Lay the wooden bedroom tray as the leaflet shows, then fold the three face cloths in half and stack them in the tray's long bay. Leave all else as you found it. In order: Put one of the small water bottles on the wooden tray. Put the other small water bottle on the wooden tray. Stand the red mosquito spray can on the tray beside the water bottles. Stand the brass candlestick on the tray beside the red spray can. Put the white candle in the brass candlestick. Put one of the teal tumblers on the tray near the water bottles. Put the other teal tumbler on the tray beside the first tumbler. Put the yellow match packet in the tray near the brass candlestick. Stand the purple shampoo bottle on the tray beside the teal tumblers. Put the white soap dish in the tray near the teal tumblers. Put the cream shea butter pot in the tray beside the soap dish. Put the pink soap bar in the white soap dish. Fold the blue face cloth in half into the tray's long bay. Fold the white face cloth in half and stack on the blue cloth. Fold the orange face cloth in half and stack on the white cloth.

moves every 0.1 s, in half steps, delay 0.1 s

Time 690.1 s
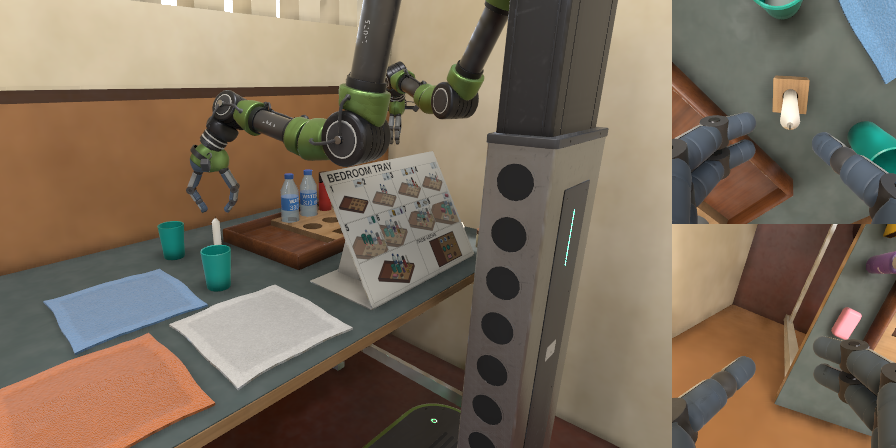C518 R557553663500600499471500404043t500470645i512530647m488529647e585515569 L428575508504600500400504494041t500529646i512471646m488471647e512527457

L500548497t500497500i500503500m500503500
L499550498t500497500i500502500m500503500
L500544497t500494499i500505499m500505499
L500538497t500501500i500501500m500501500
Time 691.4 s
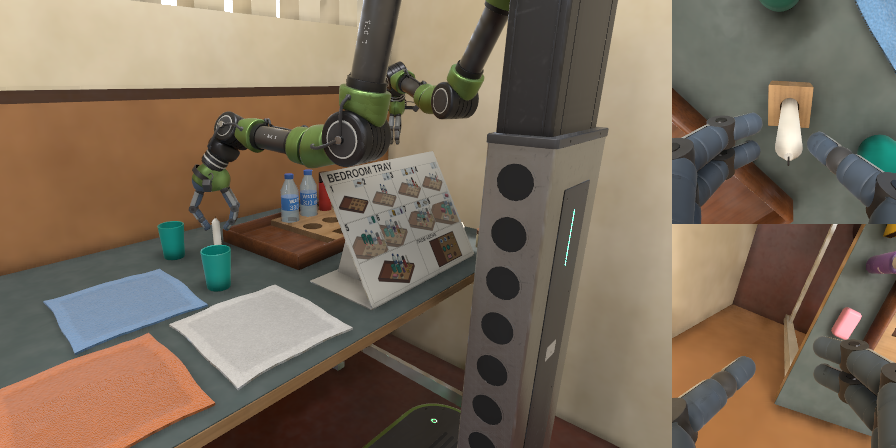C518 R557553663500600499471500404043t500470645i512530647m488529647e585515569 L428586508504600500400504494030t500524645i512477646m488477646e513527457

Lt500496500i500504500m500505500
Lt500496500i500504500m500504500
Lt500496500i500504500m500504500
Lt500496500i500504500m500505500
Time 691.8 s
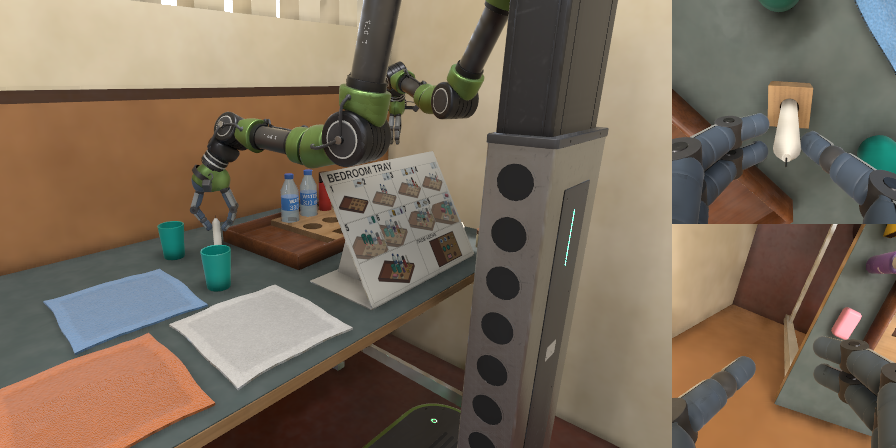C518 R557553663500600499471500404043t500470645i512530647m488529647e585515569 L428586507504600500400504494021t500520645i512482646m488482646e513527457

Lt500496500i500504500
Lt500496500i500504500m500505500
Lt500496500i500504500m500505500
Lt500496500i500504500m500505500
Lt500501500i500499500m500501500
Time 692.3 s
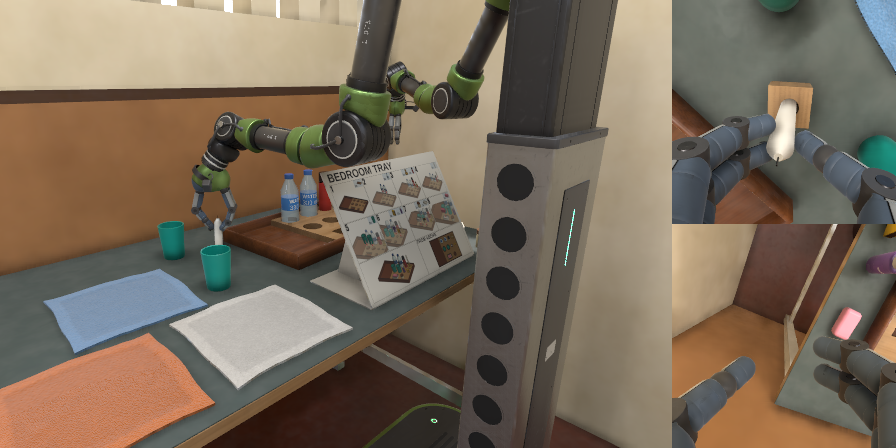C518 R557553663500600499471500404043t500470645i512530647m488529647e585515569 L428586507504600500400504494012t500516645i512486647m488487647e513527457

Lt500496499i500502499m500502499
Lt500492497i500505498m500505498
Lt500489496i500508497m500507497
Lm500508497
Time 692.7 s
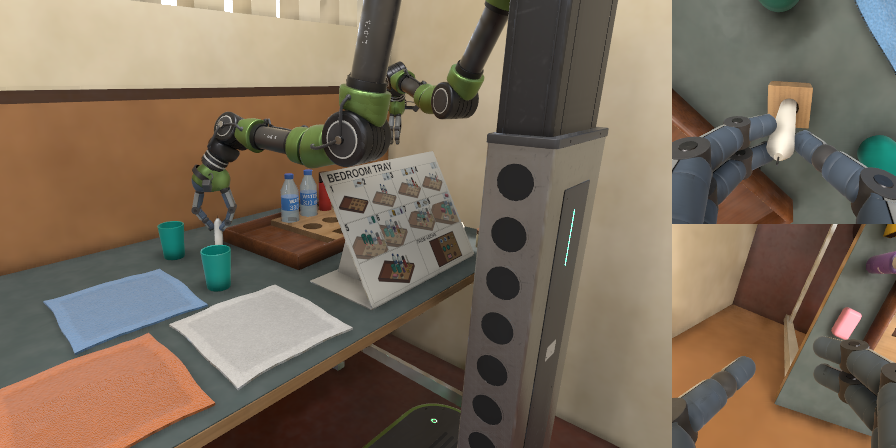C518 R557553663500600499471500404043t500470645i512530647m488529647e585515569 L428586507504600500400504494010t500514645i512486646m488488647e513527457

Li500509497m500509496
Lt500491496
hold
Lm500508497
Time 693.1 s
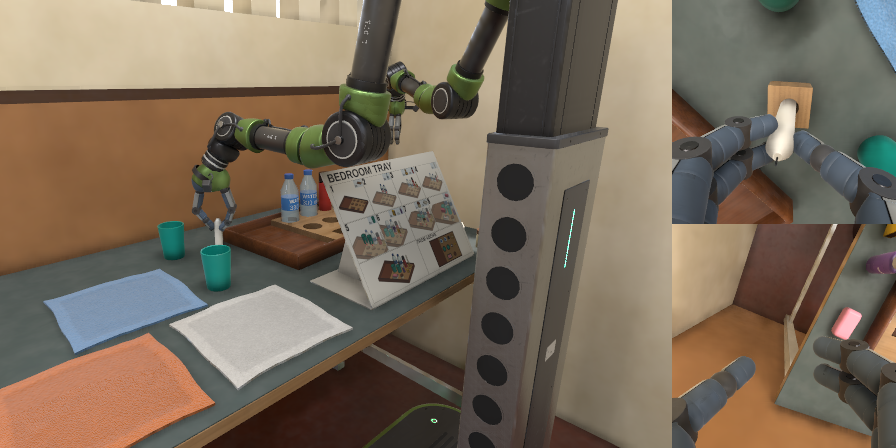C518 R557553663500600499471500404043t500470645i512530647m488529647e585515569 L428586507504600500400504494009t500514645i512487646m488489646e513527457

hold
hold
L502490499
L502482499
L502472499
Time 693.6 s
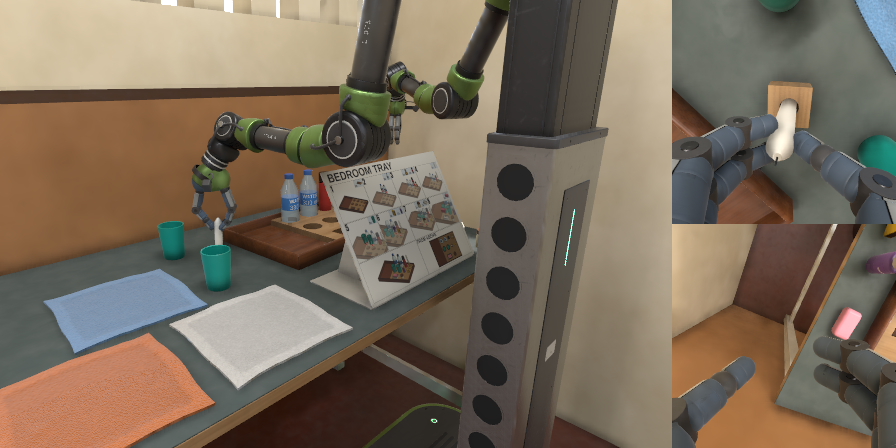C518 R557553663500600499471500404043t500470645i512530647m488529647e585515569 L428585508504600500400504494009t500514645i512487646m488489646e513527457

L502462499
L503438500
L505414503
L514406517500502500500
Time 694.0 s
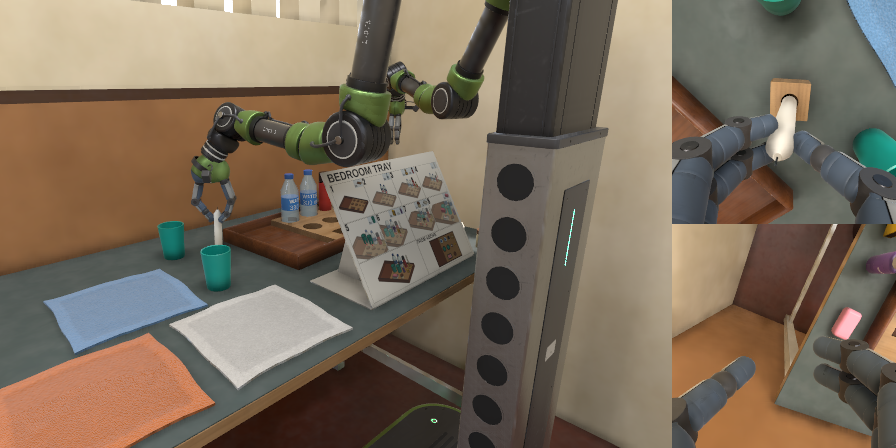C518 R557553663500600499471500404043t500470645i512530647m488529647e585515569 L428577508504600500400504494009t500514645i512487646m488489646e513527457

L526412531500506500500
L541430549499512498500
L554446565500518497500
L564460577500520497500
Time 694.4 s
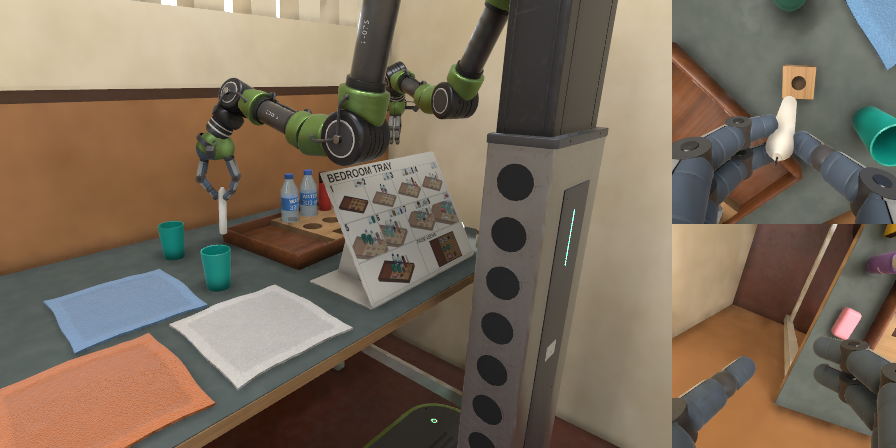C518 R557553663500600499471500404043t500470645i512530647m488529647e585515569 L434565516504600500400504501009t500514645i512487646m488489646e512526459

L572468586500522497500
L575472591500522497500
L577474592500522497500
L578476594500522497500
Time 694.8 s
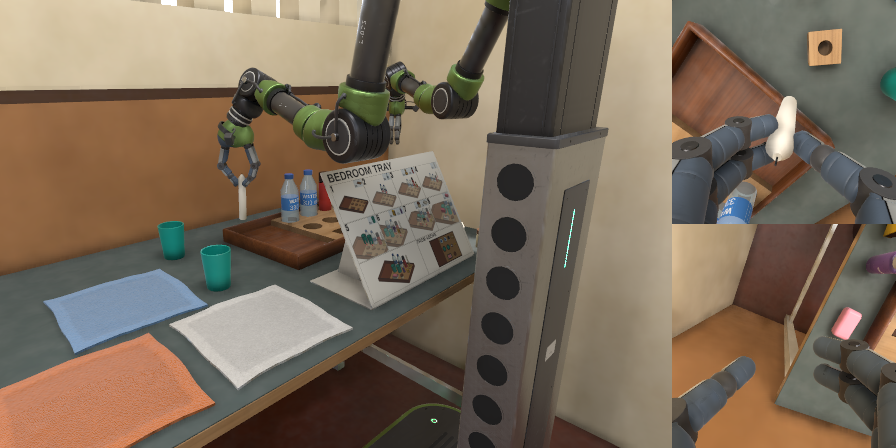C518 R557553663500600499471500404043t500470645i512530647m488529647e585515569 L444561528505600499401505511009t500514645i512487646m488489646e513526462

L578476594500522497500
L577476592500522497500
L577476592500522497500
L577474592500522497500
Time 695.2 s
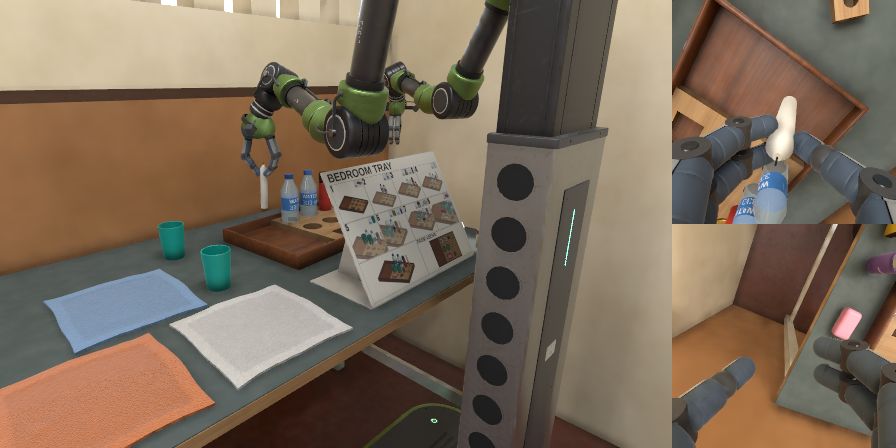C518 R557553663500600499471500404043t500470645i512530647m488529647e585515568 L457557544506600498403507524009t500514645i512487646m488489646e513525468

L577476592500522497500
L578476594500522497500
L578478594500522497500
L579480593502524499500
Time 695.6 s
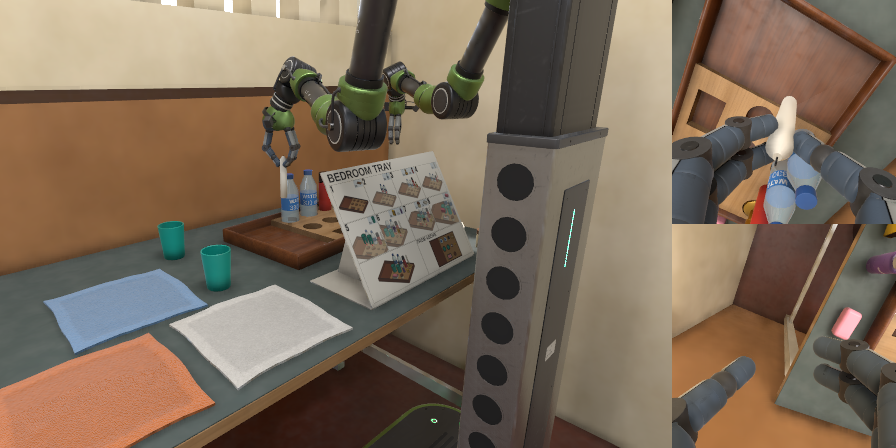C518 R557553663500600499471500404043t500470645i512530647m488529647e585515568 L467554557507600497406508533009t500514645i512487646m488489646e513522477

L578480591502526499500
L578484591502528499500
L578486591502530499500
L579486593502530499500
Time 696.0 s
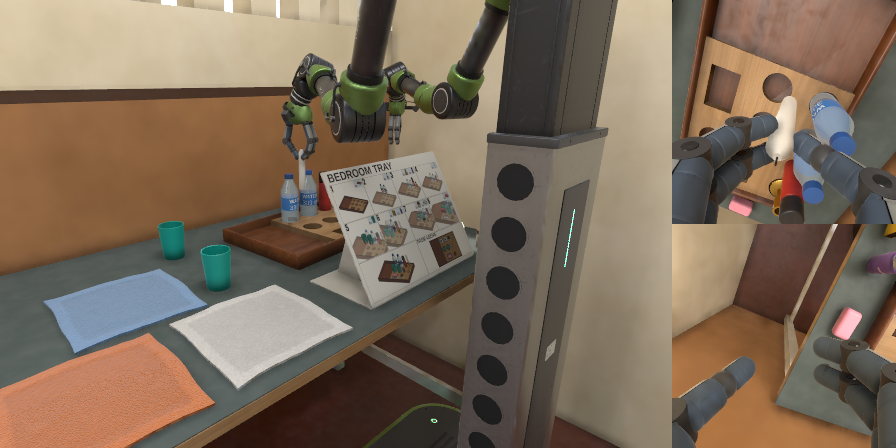C518 R557553663500600499471500404043t500470645i512530647m488529647e585515568 L480552573507600496413508548009t500514645i512487646m488489646e514519486

L579486593502530499500
L579486593500530500500
L581488591501530502500
L581488591501530502500
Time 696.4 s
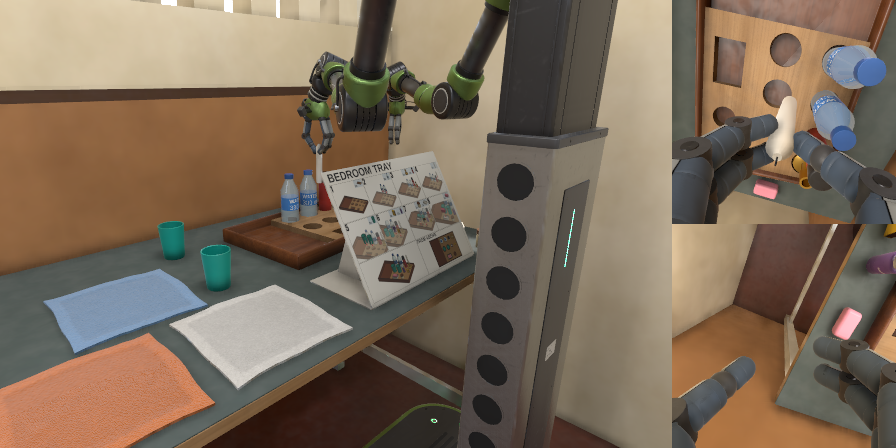C518 R557553663500600499471500404043t500470645i512530647m488529647e585515568 L493550588506600494422508562009t500514645i512487646m488489646e517514496

L580488590503530500500
L574486592502530499500
L564488593502528499500
L548488598502528499500
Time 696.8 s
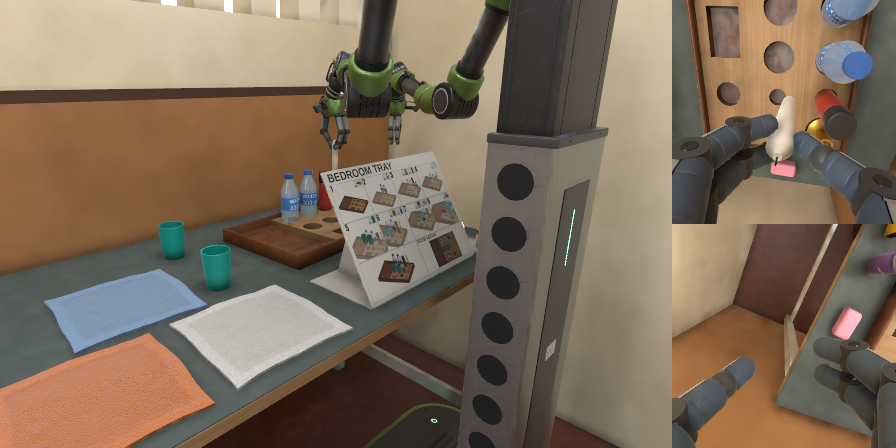C518 R557553663500600499471500404043t500470645i512530647m488529647e585515568 L502549601505600494431508572009t500514645i512487646m488489646e520507506

L532490604502526499500
L510490609502524499500
L493490610503524500500
L484492597503520500500
